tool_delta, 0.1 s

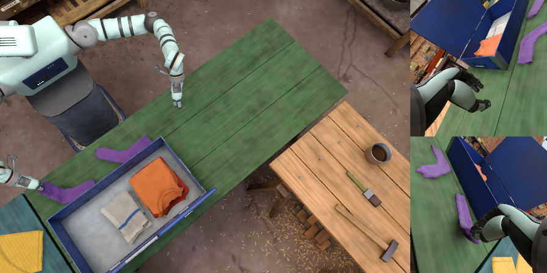R -674 1360 215, 6 100 -3, 93 -6 -37, 0, tips 12 32 105, 17 41 105, 3 39 106. L -99 1278 580, 0 100 0, -14 0 99, 28, tips 13 -19 104, 18 -60 106, 4 -60 106. Base. Camera 1470, 2 95 31, 100 -2 0

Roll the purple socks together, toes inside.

R502510483501500498500t504524489i499485493m501493496 L500500500500500500501t500500500i500500500 B500500500
